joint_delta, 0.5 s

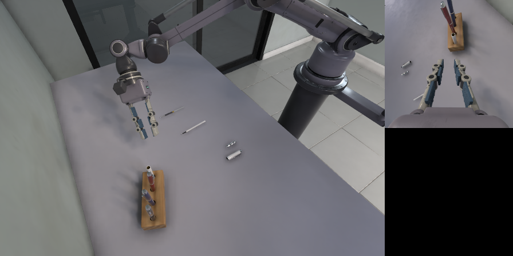R joints 26 67 118 45 103 -78, 599 -112 115, 9 72 -69, 86 -41 -31, 25. Camera 675 265 585, -32 -53 -78, -85 52 -1

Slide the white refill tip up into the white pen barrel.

R466402496255528738495
